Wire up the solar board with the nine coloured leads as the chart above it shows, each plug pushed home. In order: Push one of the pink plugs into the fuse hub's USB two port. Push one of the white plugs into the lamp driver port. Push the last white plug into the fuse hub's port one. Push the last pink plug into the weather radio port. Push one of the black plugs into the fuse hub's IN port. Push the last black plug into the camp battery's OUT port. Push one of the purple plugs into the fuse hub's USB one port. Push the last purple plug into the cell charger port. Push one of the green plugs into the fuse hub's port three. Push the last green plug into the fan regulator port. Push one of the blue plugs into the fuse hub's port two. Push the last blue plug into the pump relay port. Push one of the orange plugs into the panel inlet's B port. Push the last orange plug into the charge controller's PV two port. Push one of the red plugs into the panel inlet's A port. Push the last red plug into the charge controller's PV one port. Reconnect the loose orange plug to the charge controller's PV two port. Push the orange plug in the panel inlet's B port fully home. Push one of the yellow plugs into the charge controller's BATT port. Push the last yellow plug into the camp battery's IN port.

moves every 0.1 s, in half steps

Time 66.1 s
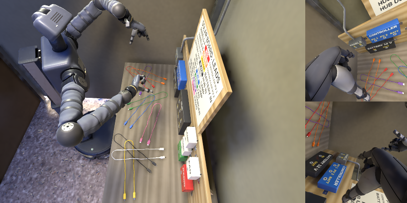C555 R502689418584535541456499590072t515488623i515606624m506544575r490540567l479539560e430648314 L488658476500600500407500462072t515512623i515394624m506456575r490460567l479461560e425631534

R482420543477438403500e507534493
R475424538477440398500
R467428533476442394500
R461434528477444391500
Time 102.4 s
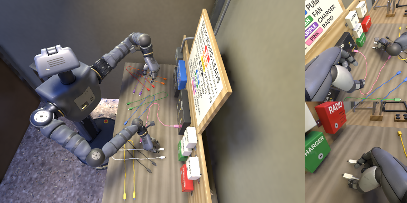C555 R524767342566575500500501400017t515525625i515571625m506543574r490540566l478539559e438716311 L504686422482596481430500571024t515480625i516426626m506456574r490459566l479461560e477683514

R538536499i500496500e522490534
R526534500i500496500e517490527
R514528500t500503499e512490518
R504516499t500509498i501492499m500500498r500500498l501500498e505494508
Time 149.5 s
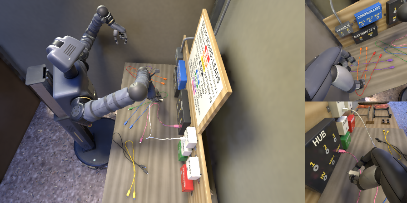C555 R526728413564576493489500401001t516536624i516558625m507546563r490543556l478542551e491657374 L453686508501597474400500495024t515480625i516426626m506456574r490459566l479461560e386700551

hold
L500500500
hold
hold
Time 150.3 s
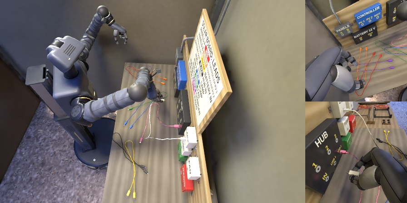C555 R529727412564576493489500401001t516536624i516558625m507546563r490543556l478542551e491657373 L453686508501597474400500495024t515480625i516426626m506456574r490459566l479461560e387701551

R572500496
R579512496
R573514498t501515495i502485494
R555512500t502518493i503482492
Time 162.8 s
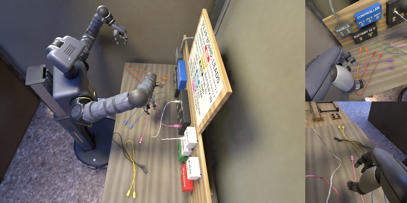C555 R510735394536587466430501428024t515520625i515574625m506543574r490540566l479539560e492657365 L453686508501597474400500495024t515480625i516426626m506456574r490459566l479461560e386700551

R494506494
hold
R498500501
hold
hold
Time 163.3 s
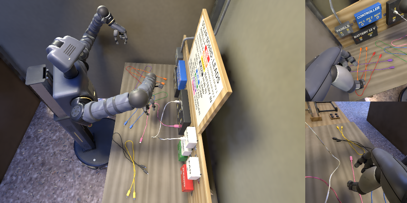C555 R509735394535587466430501428024t515520625i515574625m506543574r490540566l479539560e492657365 L453686508501597474400500495024t515480625i516426626m506456574r490459566l479461560e386700551

B500500494
B500500479
R501500497500502500500 B500500461
L504500495 B500500450
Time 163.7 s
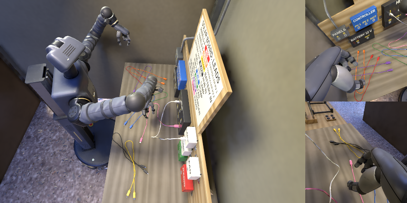C555 R508735384532587463424501435024t515520625i515574625m506543574r490540566l479539560e489657359 L460686502499596474400500503024t515480625i516426626m506456574r490459566l479461560e394700550

B500500451
B500500463
B500500482
L494500506
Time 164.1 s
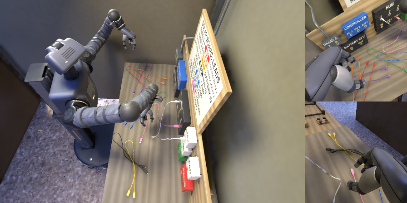C555 R505735372529587461419501442024t515520625i515574625m506543574r490540566l479539560e483657347 L469686494497597474401500512024t515480625i516426626m506456574r490459566l479461560e410701548

R499498506
hold
hold
hold
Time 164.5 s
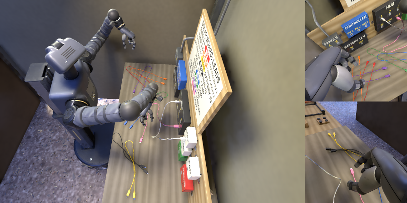C555 R505735373529587461419501442024t515520625i515574625m506543574r490540566l479539560e483657348 L469686495497597474401500511024t515480625i516426626m506456574r490459566l479461560e410700548

hold
hold
R496486505500514500500
R494472509500528500500
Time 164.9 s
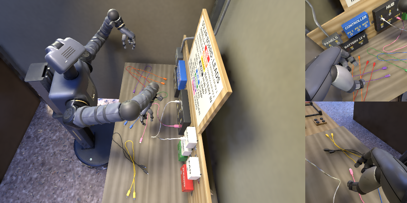C555 R505733374526587459415501447024t515520625i515574625m506543574r490540566l479539560e483657348 L468686495497597474401500511024t515480625i516426626m506456574r490459566l479461560e409700548

R490460511501544502500
R490458514503556501500
R494478516502562499500
R498510516500562500500
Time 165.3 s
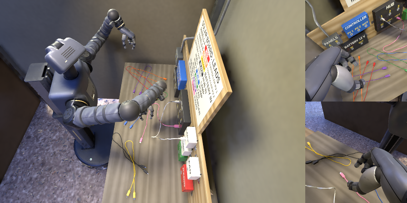C555 R502727377511588453402501480024t515520625i515574625m506543574r490540566l479539560e483657347 L468686495497597474401500511024t515480625i516426626m506456574r490459566l479461560e409700548

R500554512500562500500
R504586507500560500500e521552491
R500600493500548500500e522566479
R491600479498532501500e516568466
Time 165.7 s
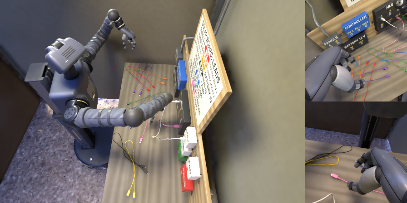C555 R502745377488587452403501525024t515520625i515574625m506543574r490540566l479539560e487668345 L469686495497597474401500511024t515480625i516426626m506456574r490459566l479461560e409700548

R485592469498518501500e512570459
R482580464497508499500e505558461
R483564466497502499500e503544472
R488548474497498499500e501536480
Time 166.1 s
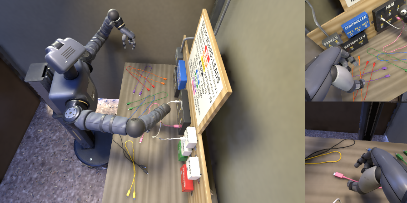C555 R498761370485586451405501531024t515520625i515574625m506543574r490540566l479539560e489680338 L469686495497597474401500511024t515480625i516426626m506456574r490459566l479461560e409700548

R494526487
R497508495500500500500
hold
R500498500
hold
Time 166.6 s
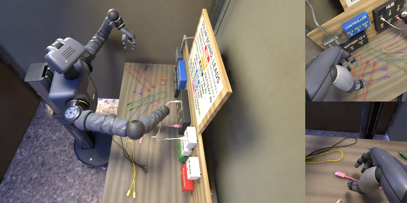C555 R497763369485586451405501530024t515520625i515574625m506543574r490540566l479539560e489683336 L468686495497597474401500511024t515480625i516426626m506456574r490459566l479461560e409700548

hold
R494512483t500505500i500495500
R490524466
R486534457t500505500i500495500e493522467
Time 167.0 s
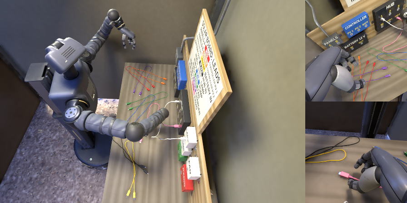C555 R496766366485586451405501530019t515523625i515571626m506543574r490540566l479539560e488684333 L468686495497597474401500511024t515480625i516426626m506456574r490459566l479461560e409700548

R488536460t500501500i500498500e492532465
R491534472t501508498i501491498m500500499r500500499l500500499e495530477
R496528486t500503500i500497500m500500501r500501500l500501500e498522489 Le494496502
R497518495t500506499i500494499m501500500r500500499l500500499
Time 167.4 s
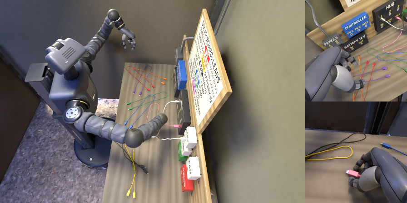C555 R495773359485586451405501530010t516529624i516565625m506543574r490540566l479539559e487690328 L469686495497597474401500511024t515480625i516426626m506456574r490459566l479461560e410701548

R499506498500502500500t499498501i499502501m500500501r500500501l500500501
hold
Ri499503501
Rt499502500i500498500
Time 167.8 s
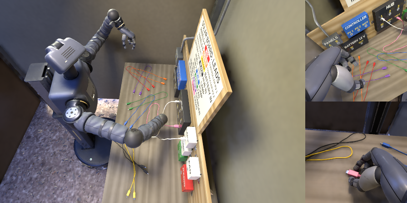C555 R495773359485586451405501531010t516529624i515564625m506543574r490540567l479539560e487690328 L468686495497597474401500511024t515480625i516426626m506456574r490459566l479461560e409700548

R500506500t499504500i500496500
Rl500500499
Rt499505500i500495500
Rt499505500i500494500
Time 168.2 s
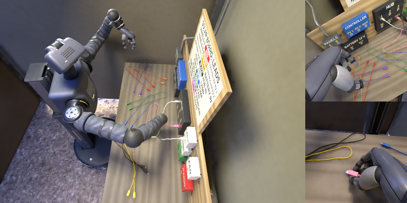C555 R494773359485586451405501531005t516533625i516562626m506543574r490540567l479539559e487690328 L468686495497597474401500511024t515480625i516426626m506456574r490459566l479461560e409700548

Rt499505500i500494500
Rt499505500i500492500
R502508496t500507498i501490497m500500499r500500499
Rt502519493i504479491m500500497r500500497l500500498
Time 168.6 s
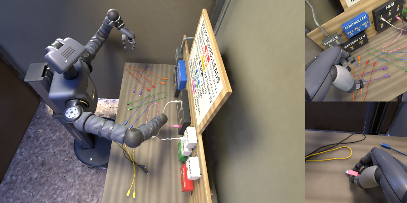C555 R494773359484586451405500531001t515535625i516560627m506543574r490540566l479539559e487690328 L468686495497597474401500511024t515480625i516426626m506456574r490459566l479461560e409700548

Rt503530486i506469484l501500497
Rt503531484i505468482m500500497r500500497
Rt503530485m500500497r500500497l501501497
R500502500i505468483m500500497r500500497
